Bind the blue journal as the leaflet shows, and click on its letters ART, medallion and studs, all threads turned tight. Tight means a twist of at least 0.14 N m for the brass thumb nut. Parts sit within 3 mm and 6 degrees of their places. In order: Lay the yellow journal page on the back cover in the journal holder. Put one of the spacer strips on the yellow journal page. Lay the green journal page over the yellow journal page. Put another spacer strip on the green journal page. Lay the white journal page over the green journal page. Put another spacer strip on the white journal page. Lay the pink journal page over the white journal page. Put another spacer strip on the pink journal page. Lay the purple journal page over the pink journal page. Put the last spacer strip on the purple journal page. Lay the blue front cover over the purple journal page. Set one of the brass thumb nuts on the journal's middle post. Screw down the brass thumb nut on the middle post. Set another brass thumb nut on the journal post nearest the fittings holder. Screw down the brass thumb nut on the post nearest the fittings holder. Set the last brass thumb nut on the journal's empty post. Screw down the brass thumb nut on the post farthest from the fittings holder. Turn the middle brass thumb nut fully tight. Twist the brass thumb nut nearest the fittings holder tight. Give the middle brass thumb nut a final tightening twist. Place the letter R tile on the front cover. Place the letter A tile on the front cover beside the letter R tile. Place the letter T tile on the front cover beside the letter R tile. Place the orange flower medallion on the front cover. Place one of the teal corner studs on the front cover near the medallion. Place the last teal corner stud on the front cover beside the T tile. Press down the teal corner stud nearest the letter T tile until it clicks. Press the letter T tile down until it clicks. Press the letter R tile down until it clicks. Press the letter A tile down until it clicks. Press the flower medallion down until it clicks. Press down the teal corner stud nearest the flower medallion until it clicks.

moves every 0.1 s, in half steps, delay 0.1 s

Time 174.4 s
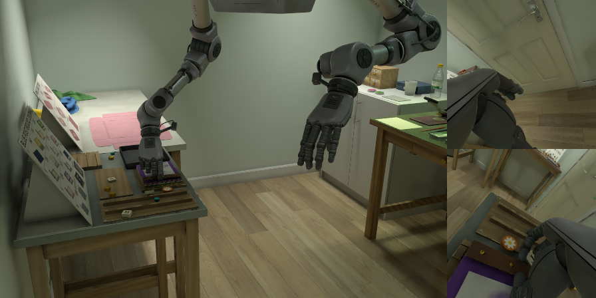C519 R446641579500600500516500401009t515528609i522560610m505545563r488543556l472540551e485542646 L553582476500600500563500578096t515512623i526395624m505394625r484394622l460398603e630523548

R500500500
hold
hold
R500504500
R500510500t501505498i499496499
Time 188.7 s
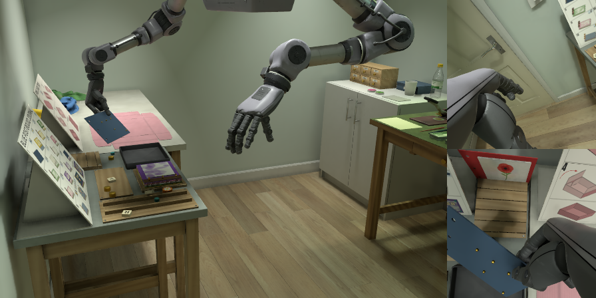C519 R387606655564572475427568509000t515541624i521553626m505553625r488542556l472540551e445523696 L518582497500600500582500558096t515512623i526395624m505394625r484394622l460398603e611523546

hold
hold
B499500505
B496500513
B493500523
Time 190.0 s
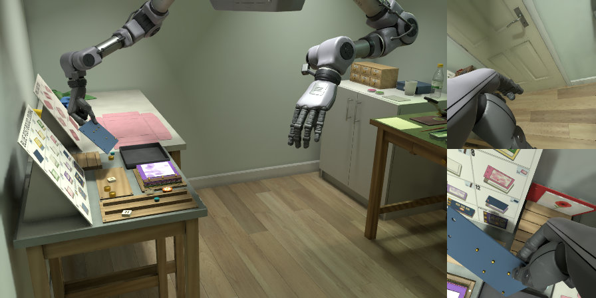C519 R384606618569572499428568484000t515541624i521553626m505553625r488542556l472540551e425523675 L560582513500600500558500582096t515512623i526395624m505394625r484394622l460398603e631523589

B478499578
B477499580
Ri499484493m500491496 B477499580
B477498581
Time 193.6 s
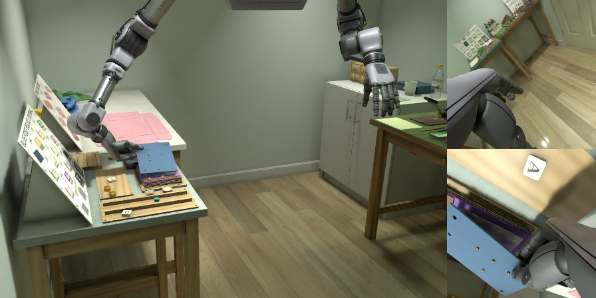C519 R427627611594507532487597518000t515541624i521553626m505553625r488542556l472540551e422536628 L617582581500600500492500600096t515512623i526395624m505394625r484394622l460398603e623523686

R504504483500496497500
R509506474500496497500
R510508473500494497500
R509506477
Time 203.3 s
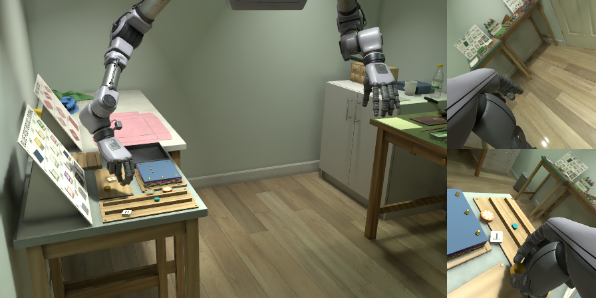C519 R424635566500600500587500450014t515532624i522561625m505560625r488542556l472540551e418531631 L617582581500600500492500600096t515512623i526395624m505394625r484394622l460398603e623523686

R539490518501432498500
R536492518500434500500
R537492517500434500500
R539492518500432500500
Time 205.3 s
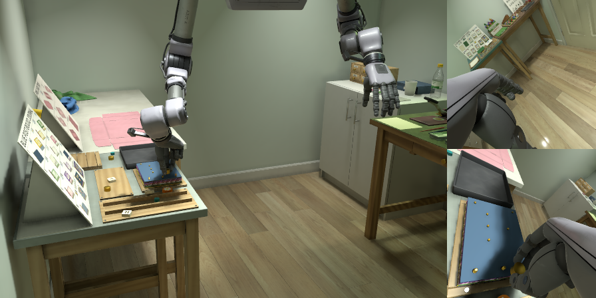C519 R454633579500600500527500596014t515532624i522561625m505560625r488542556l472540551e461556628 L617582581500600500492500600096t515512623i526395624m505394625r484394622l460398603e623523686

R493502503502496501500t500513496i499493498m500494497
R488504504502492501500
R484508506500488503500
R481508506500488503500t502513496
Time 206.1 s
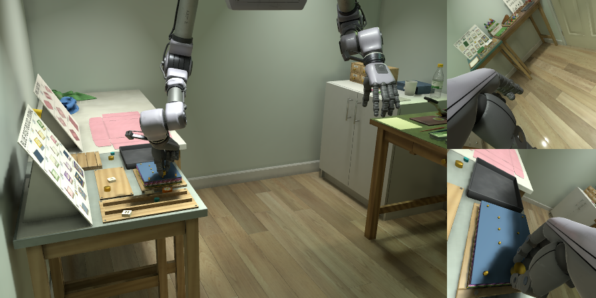C519 R450635581499600501518500598013t514532624i522561625m505560625r488543556l472541551e461556627 L617582581500600500492500600096t515512623i526395624m505394625r484394622l460398603e623523686

R500506500
R501504498
hold
R500502500
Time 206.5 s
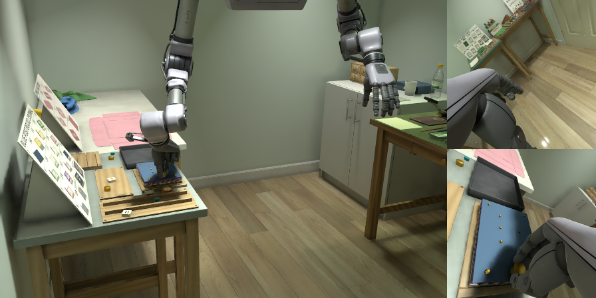C519 R450636581499600501518500598013t514532624i522561625m505560625r488543556l472541551e461557626 L617582581500600500492500600096t515512623i526395624m505394625r484394622l460398603e623523686

hold
hold
R502500501499530502500
R502502501499562502500
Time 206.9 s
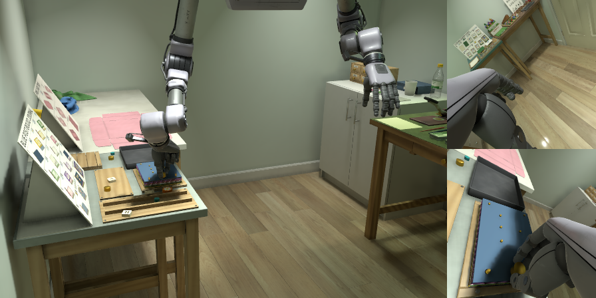C519 R450637581498600500526500596013t514532624i522561625m505560625r488543556l472541551e460556627 L617581581500600500492500600096t515512623i526395624m505394625r484394622l460398603e623523686

R499502502498586499500
R500500500498604499500
R500500500498616499500
R500500500500618497500
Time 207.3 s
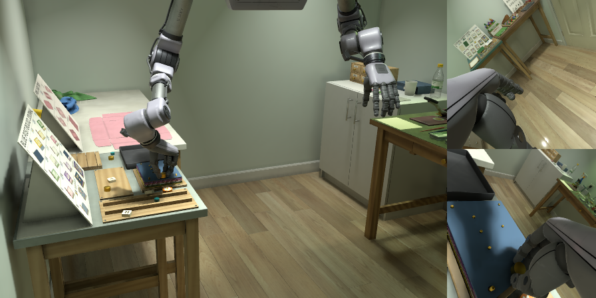C519 R450637581498600501578501563013t514532624i522561625m505560625r488543556l472541551e442548632 L617582581500600500492500600096t515512623i526395624m505394625r484394622l460398603e623523686

R500500500500618497500t503513496i499492498m500494498
R501500498498616499500
R501500498498618499500
R500500500497614500500
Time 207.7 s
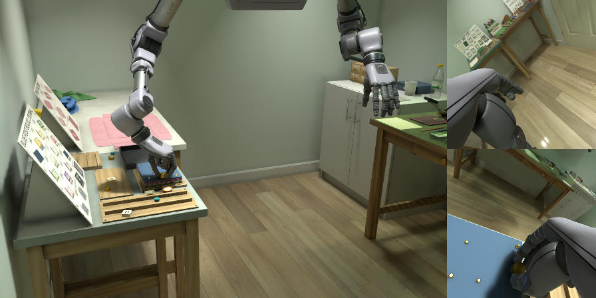C519 R450637581499600503598501481013t514532624i522561625m505559625r488543556l472541551e430537645 L617582581500600500492500600096t515512623i526395624m505394625r484394622l460398603e623523686

R498500499497608500500
R498500499497606500500
R498500499497590500500
R500500500496574502500
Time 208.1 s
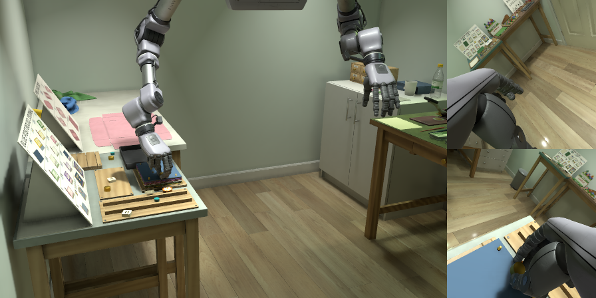C519 R450637581502600502555501417013t514532624i522561626m505559625r488543556l472541551e439534660 L617582581500600500492500600096t515512623i526395624m505394625r484394622l460398603e623523686

R501500498496568502500
R501500498499564502500
R500500497499558502500
R500500497499552502500
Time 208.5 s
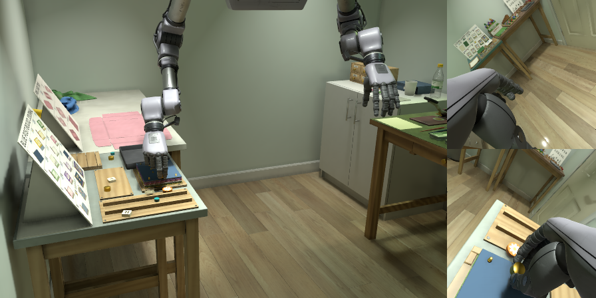C519 R450637581502600501503501400013t515532624i522560625m505559625r488543556l472541551e454537666 L617581581500600500492500600096t515512623i526395624m505394625r484394622l460398603e623523686

R501500498499550502500t502514496m500496499
R501500498499548502500
R501500498500560500500
R500500497498584499500
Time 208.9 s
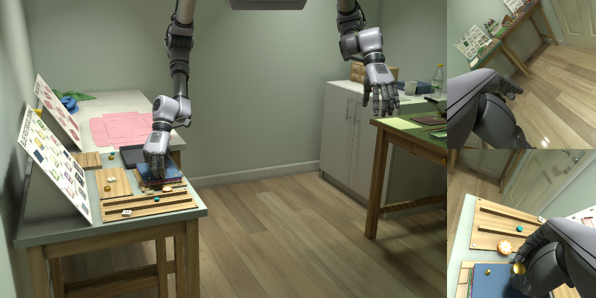C519 R450637581501600500470500404013t514532624i522560625m505559625r488543556l472541551e462539667 L617582581500600500492500600096t515512623i526395624m505394625r484394622l460398603e623523686

R500500497497602500500
R500500497499614502500
R500500497500618500500
R500500497500618500500
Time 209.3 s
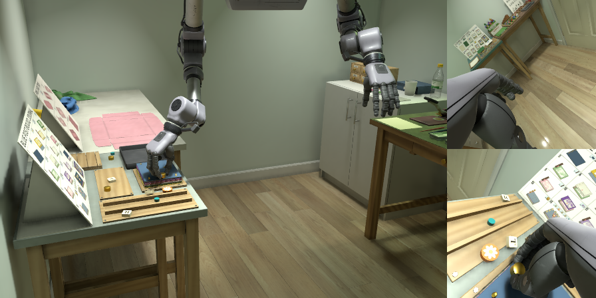C519 R450637581501600498412500452013t514531624i522560625m505559625r488543556l472541551e478546660 L617582581500600500492500600096t515512623i526395624m505394625r484394622l460398603e623523686

R498500499501616498500
R498500499503616500500
R500500497503616500500
R500500497503618500500
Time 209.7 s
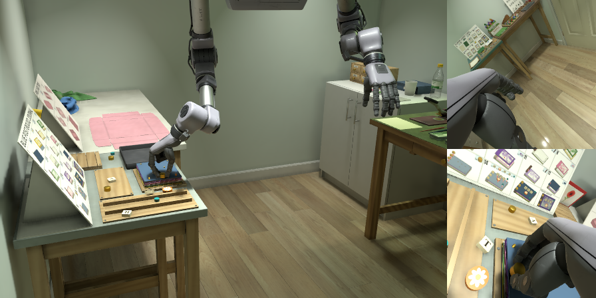C519 R450637581499600497406500535013t514531624i522560625m505559625r488543556l472541551e482554644 L617581581500600500492500600096t515512623i526395624m505394625r484394622l460398603e623523686

R498500499501610498500t504515495
R498500499501592498500
R498500499502568497500
R498500499502534497500
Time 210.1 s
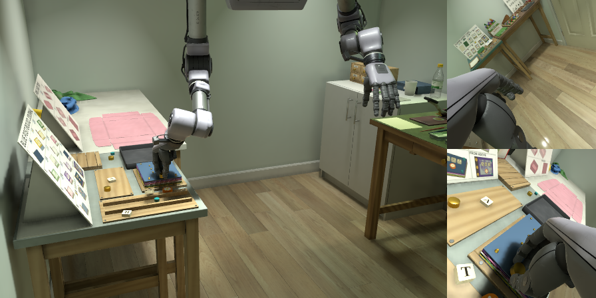C519 R450637581498600498455501589013t514532624i522560626m505559625r488543556l472541551e475557631 L617582581500600500492500600096t515512623i526395624m505394625r484394622l460398603e623523686

hold
R498500499
hold
Rt502509498i500496499m500497499
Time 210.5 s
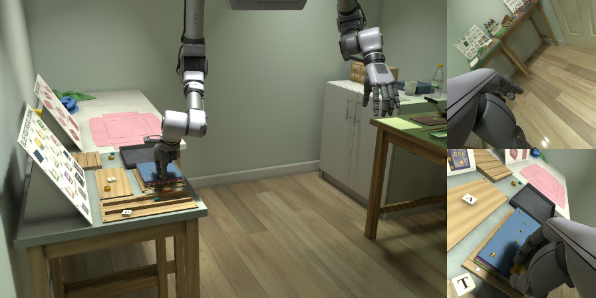C519 R450637581499600499463500593014t514531624i522561626m505559625r488543556l472541551e474558630 L617582581500600500492500600096t515512623i526395624m505394625r484394622l460398603e623523686

R498500499500500500500t500501500i500499500m500499500
Rt500499500i500501500m500501500
hold
Rt501500500i500501500m500501500
Rt500499500i500501500m500501500
Rt500498500i500502500m500502500
Rm500502500
hold
Rt500501500i500502500m500502500r500499502l500499502
R502498501500488500500t501500500i500502500m500503500r500499505l500499504
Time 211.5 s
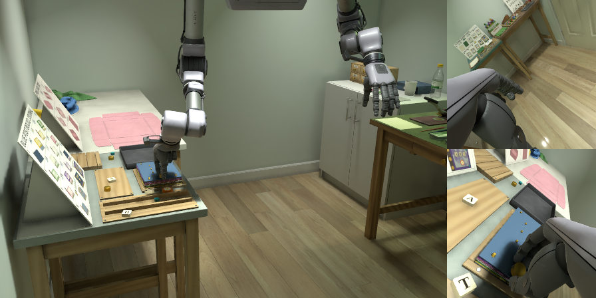C519 R450637581499600499463501593020t514528624i522564626m505563626r488543556l472540551e474558630 L617582581500600500492500600096t515512623i526395624m505394625r484394622l460398603e623523686

R502496501500462500500t501499500i500502500m500503500r500499505l500499504
R502496501500434500500r500499505l500499505
R502496501500408500500r500499505
R502494501500392500500r500499504l500499503
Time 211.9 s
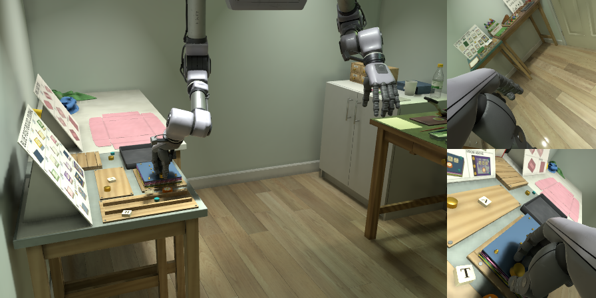C519 R450636581500600499426501567024t515527624i522566626m505566626r489541563l473539557e480556638 L617582581500600500492500600096t515512623i526395624m505394625r484394622l460398603e623523686

R502494501500386500500r500499503l500499502
R501496498499382502500
R501498498499380502500
R503498500500382500500
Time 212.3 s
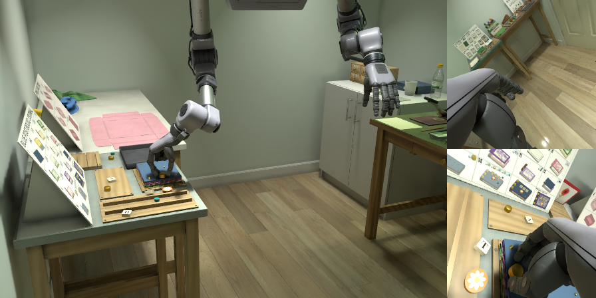C519 R450635580500600500400500498024t515527624i522566626m505566626r489540566l473538559e481549656 L617582581500600500492500600096t515512623i526395624m505394625r484394622l460398603e623523686

R502498501500386500500
R502498501497386500500
R500500503498384499500
R500500503498392499500
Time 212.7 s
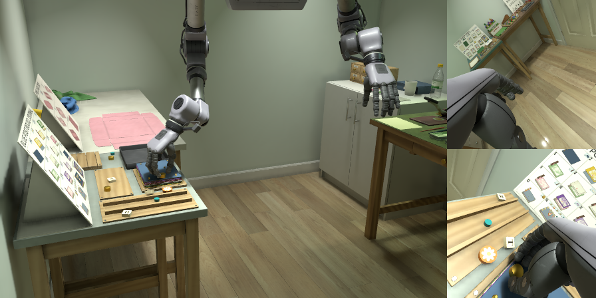C519 R451635581499600501436500423024t515527624i522566626m505566626r489540566l473538559e467540667 L617582581500600500492500600096t515512623i526395624m505394625r484394622l460398603e623523686

R500498500498418499500
R500498500498440499500
R498498499498448499500
R497498500500452500500
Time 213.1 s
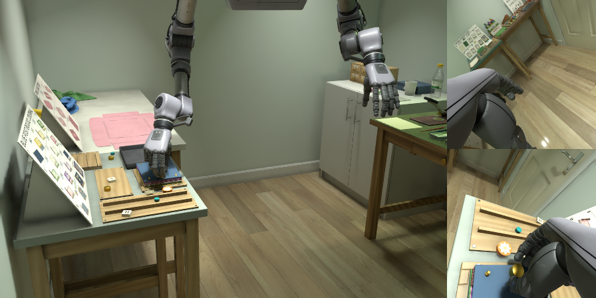C519 R451635581500600500493500400024t515527624i522566626m505566626r489540566l473538559e458537668 L617582581500600500492500600096t515512623i526395624m505394625r484394622l460398603e623523686

R499500502500446500500
R502502501500440500500
R500500500500436500500
R500498500503434500500
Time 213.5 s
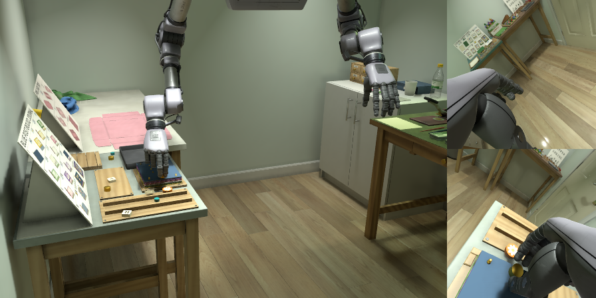C519 R451635581499600499536499407024t515527624i522566626m505566626r489540566l473538559e445534664 L617582581500600500492500600096t515512623i526395624m505394625r484394622l460398603e623523686

R500498500503422500500
R500500500501410498500
R497500500501398498500
R497500500503390500500
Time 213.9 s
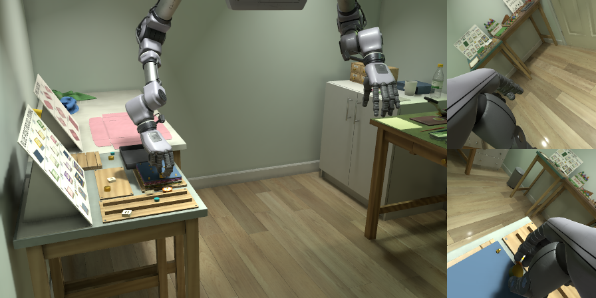C519 R451635581499600499585500447024t515527624i522566626m505566626r489540566l473538559e430532652 L617582581500600500492500600096t515512623i526395624m505394625r484394622l460398603e623523686

R498498499503384500500
R498500499503384500500
R497502500503384500500
R497502498502384501500
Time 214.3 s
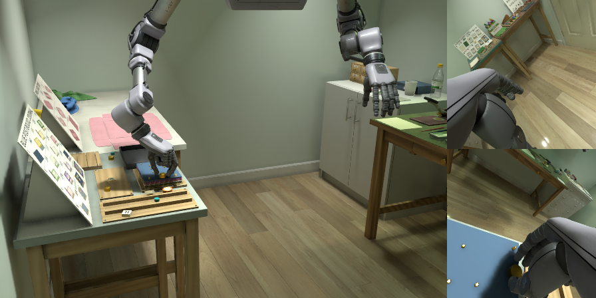C519 R450635581500600498595500530024t515527624i522566626m505566626r489540566l473538559e434542638 L617582581500600500492500600096t515512623i526395624m505394625r484394622l460398603e623523686

R497502498503384502500
R497506500503384502500i500498499m500499499
R500506500503396502500t500502500i500497499m500498499
R501504498504416505500t500506499i500496499m500497499r500500499l500500499
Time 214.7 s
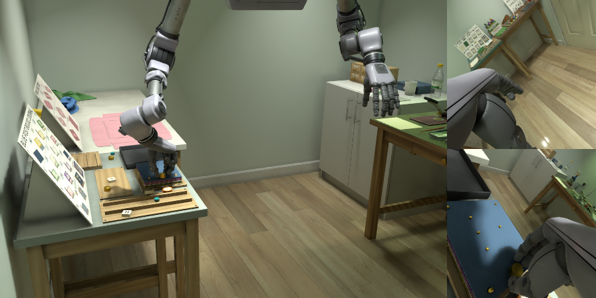C519 R450636581502600498549501587023t515527624i522565625m505565625r489540566l473538559e453554628 L617582581500600500492500600096t515512623i526395624m505394625r484394622l460398603e623523686

R500500500502446504500t500501500i500499500m500499500r500500501l500500501
R500500500502474504500t500503500i500497500m500496500l500500501
Rt500501500i500499500m500500501r500500501
R500500500t501508498i500497499m500497499r500500498l500500498
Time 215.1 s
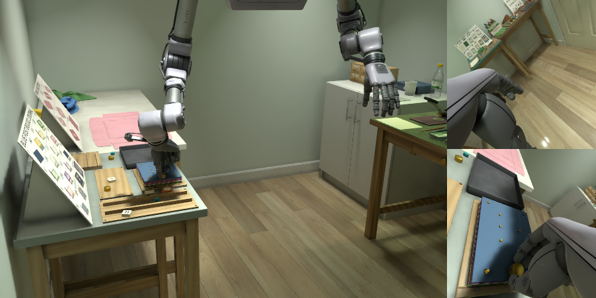C519 R450636581501600500517500598017t515531624i522563625m505562625r489540567l473538560e461556627 L617582581500600500492500600096t515512623i526395624m505394625r484394622l460398603e623523686

Rt501509498i500496499r500500497
Rt500504499i500498499m500499499r500500497l500500497
R499500502500518500500t500505499i500497500m500498500r500500497
R499502502500546500500t500506498i500496499m500498499r500500497l500500498
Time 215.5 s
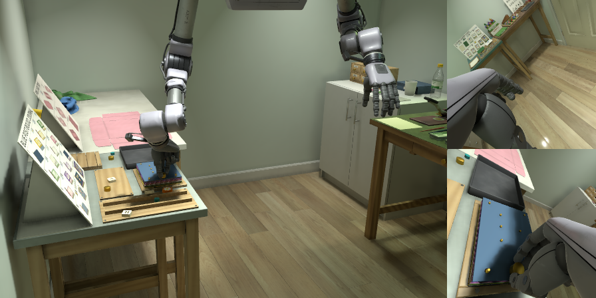C519 R450636581500600500519500598015t515532624i522563625m505562624r489540563l473538557e459556627 L617582581500600500492500600096t515512623i526395624m505394625r484394622l460398603e623523686

R499502502500576500500t501508498i500495499m500497499r500500497l500500498
R500502503500602500500t502509497m500496498r500500497l500500498
R500500503498612499500t502511497i500494498r500501497l500500498
R500500503498616499500t502512496m500495498r500501497l500501498
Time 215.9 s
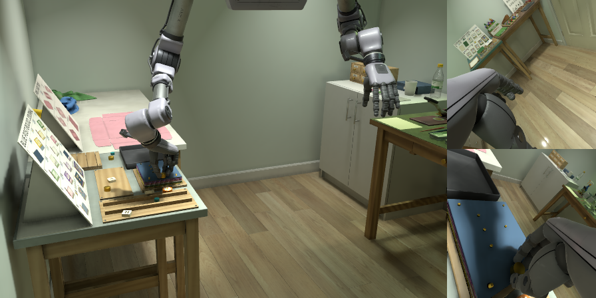C519 R450637581499600500572501570014t514533624i522562625m505561624r489540559l473538555e442549632 L617582581500600500492500600096t515512623i526395624m505394625r484394622l460398603e623523686

R502500501500618497500t502512497l500501498
R502500501500616497500r500501498l500501498
R502500501498618499500t503512497m500496499l500501498
R502500501498618499500
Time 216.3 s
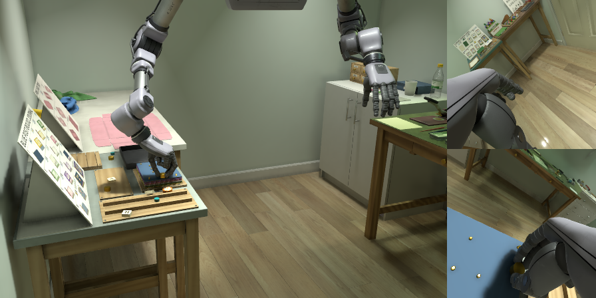C519 R450637581499600501600501490014t514533624i522562625m505561624r488542556l473539552e430537645 L617582581500600500492500600096t515512623i526395624m505394625r484394622l460398603e623523686

R502500501496614499500
R503502500497606500500
R503502500497596500500
R501500498497580500500
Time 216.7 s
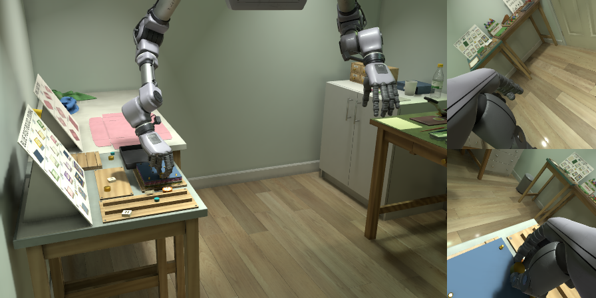C519 R450637581500600501561501421013t515533624i522562625m505561625r488542556l472540551e438534660 L617582581500600500492500600096t515512623i526395624m505394625r484394622l460398603e623523686

R501500498497570500500
R501500498497564500500
R501500498498560503500
R501500498499554502500
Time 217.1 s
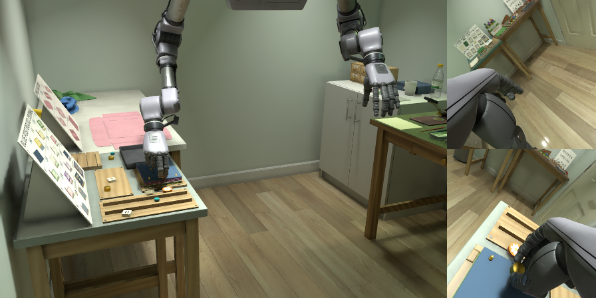C519 R450637581500600501508501400014t515533624i522562625m505561625r488542556l472540551e454537667 L617582581500600500492500600096t515512623i526395624m505394625r484394622l460398603e623523686

R504500498499550502500
R502500497499550502500
R502500497497552500500t501507498i500495499m500498499r500501500l500501500
R502502497498574499500t501508498m500497499
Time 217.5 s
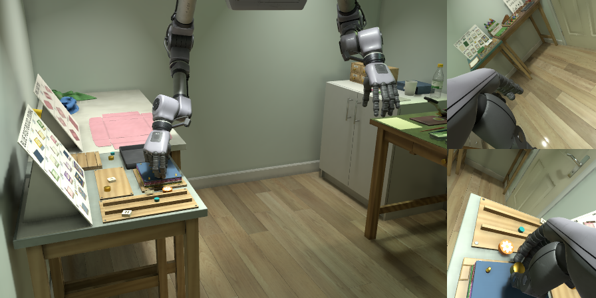C519 R451637581500600500470500405014t515533624i522562625m505561625r488542556l472540551e461539667 L617582581500600500492500600096t515512623i526395624m505394625r484394622l460398603e623523686

R501502496500598500500t502510497i499494498m500496498
R501500496499612502500t502512496i499493498
R500500497499618502500
R500500497500616500500
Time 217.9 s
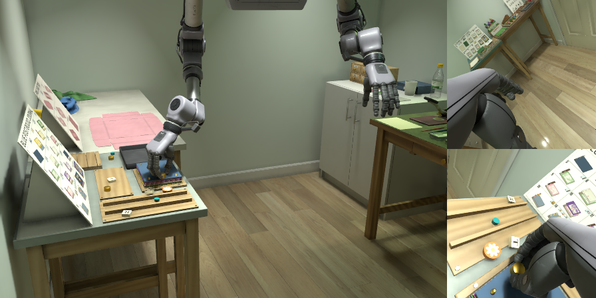C519 R451637581500600500417500445014t515533624i522562625m505561624r488543556l472540551e477545661 L617582581500600500492500600096t515512623i526395624m505394625r484394622l460398603e623523686

R500500497500616500500
R498500499502616501500
R498500499503618500500
R498502499501618498500
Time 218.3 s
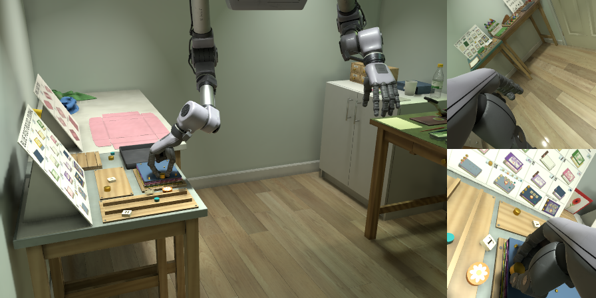C519 R450637581500600499408500538014t515533624i522562625m505561624r488543556l472540551e483554645 L617581581500600500492500600096t515512623i526395624m505394625r484394622l460398603e623523686

R497500500501614498500
R497500500504598498500
R498500499504576498500
R500500500501544498500
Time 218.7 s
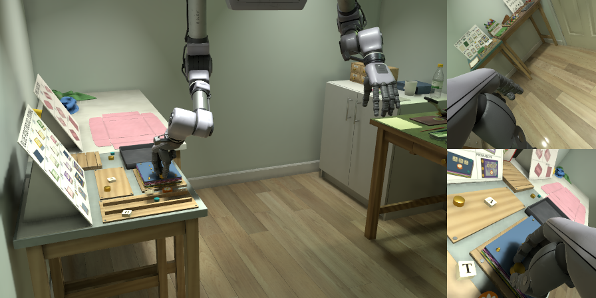C519 R450637581499600499457500590014t515533624i522562625m505561624r488543556l472540551e475558631 L617582581500600500492500600096t515512623i526395624m505394625r484394622l460398603e623523686

hold
Rt503509497i500495498m500497499
R500500500501500498500t503507498m500498499
Rt502506499i500496499
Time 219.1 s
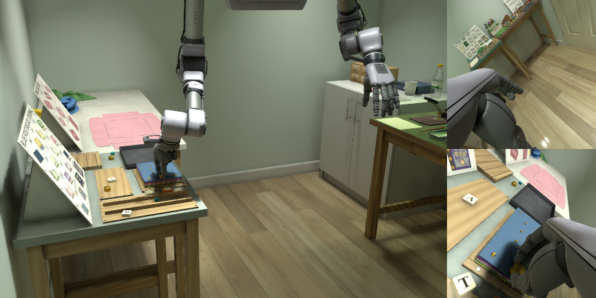C519 R450637581499600499463500593014t515533624i522562625m505561624r488543556l472540551e474558630 L617582581500600500492500600096t515512623i526395624m505394625r484394622l460398603e623523686

Rt500502500i500498500m500499500
R500500500500496500500t499500500i500501500m500501500
R500498500500474500500t499499500
R500498500500446500500i500501500m500502500
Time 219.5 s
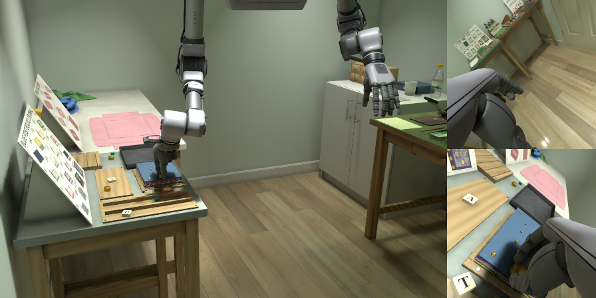C519 R450637580499600500460500592016t515531624i522563625m505562625r488543556l472540551e475558631 L617582581500600500492500600096t515512623i526395624m505394625r484394622l460398603e623523686

R502496501500416500500t500499500i500501500
R502494501500394500500t500498499i500502500m500502500
R502496501500386500500
R502498501499384502500t500498500i500502500r500499504l500499503
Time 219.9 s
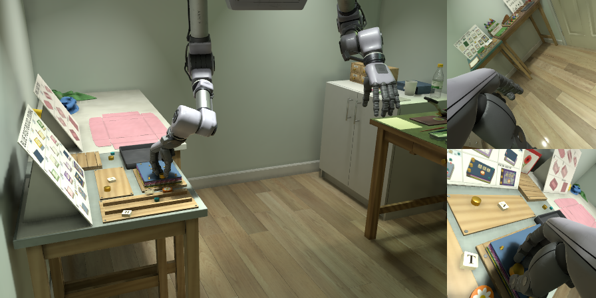C519 R450636581500600500412500548020t515530624i522565625m505564625r488543556l472540551e482554644 L617582581500600500492500600096t515512623i526395624m505394625r484394622l460398603e623523686

R502498501499382502500m500501500r500499505l500499504
R503500502498382499500r500499505l500499504
R502500501498386499500r500499505l500499504
R502498501497382500500t500499500r500499504l500499504
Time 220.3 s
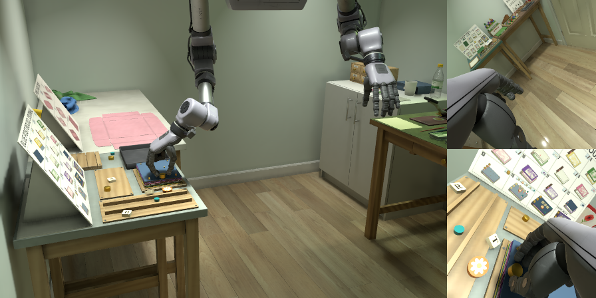C519 R451636581500600501406500465023t515528624i522566625m505565625r488542561l473539555e478545661 L617582581500600500492500600096t515512623i526395624m505394625r484394622l460398603e623523686

R502498501498382499500r500499504l500499503
R500500503500386497500r500499502l500499502
R500498500497412498500m500501500
R498498499497434498500
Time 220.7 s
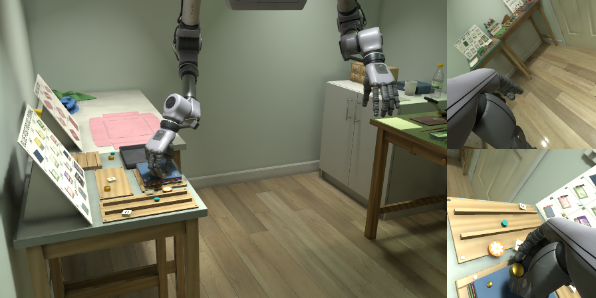C519 R451636581499600501464501407024t514527624i522566625m505566625r489540566l473538559e462538668 L617582581500600500492500600096t515512623i526395624m505394625r484394622l460398603e623523686

R498498499498448499500
R498498499500452500500
R499500502500452500500
R499502502500446500500
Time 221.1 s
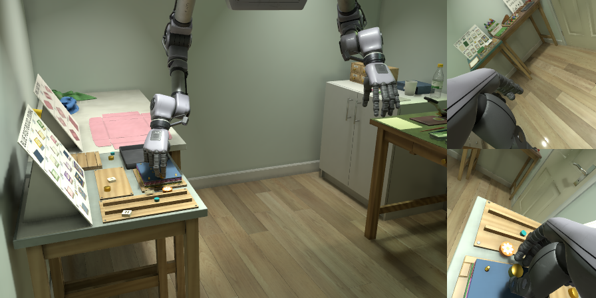C519 R450635581500600499507499400024t514527624i522566625m505566625r489540566l473538559e454536667 L617582581500600500492500600096t515512623i526395624m505394625r484394622l460398603e623523686

R499500502502440501500
R502500501503438500500
R502500501501430498500
R500498500501416498500
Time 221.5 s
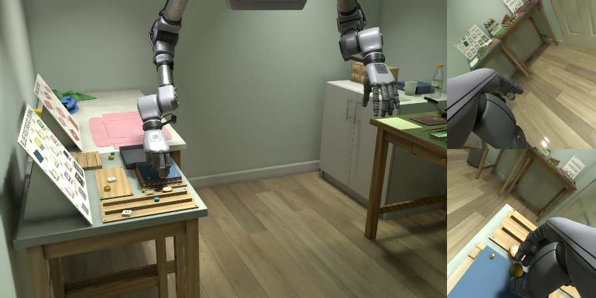C519 R451636581499600500546500411024t514527624i522566625m505566625r489540566l473538559e439533661 L617582581500600500492500600096t515512623i526395624m505394625r484394622l460398603e623523686

R498498499501406498500
R498500499501394498500
R498500499501388498500
R498500499503382500500
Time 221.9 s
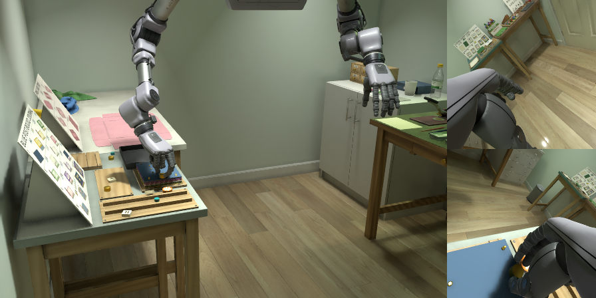C519 R451636581499600499593500464024t514527624i522566625m505566625r489540566l473538559e429535647 L617582581500600500492500600096t515512623i526395624m505394625r484394622l460398603e623523686

R497500500503382500500
R497502500502384501500
R497502500503384502500
R498504499503386502500
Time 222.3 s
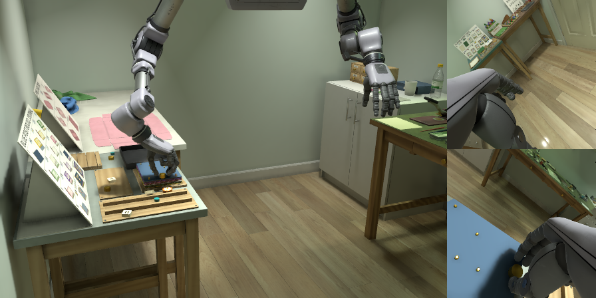C519 R450636581501600498582501557024t514527624i522566625m505566625r489540566l473538559e440547634 L617582581500600500492500600096t515512623i526395624m505394625r484394622l460398603e623523686

R498506499503388502500t501501500i500499500
R500504500504404505500i500500501
R500502500504426505500t501506499i500498500m500498500r500500499l500500499
R500502500502456504500t500502501m500498501r500500501l500500501
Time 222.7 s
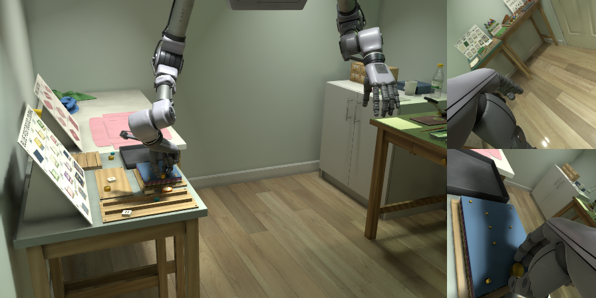C519 R450636581501600499530501595023t515528624i522566626m505566625r489540566l473538559e458556627 L617581581500600500492500600096t515512623i526395624m505394625r484394622l460398603e623523686

Rt500503501i500495500m500496501r500500501l500500501
Rt500497500m500496500
Rt500502499i500500499m500499499r500500499l500500499
Rt500508498i500499499m500498499r500500498l500500498
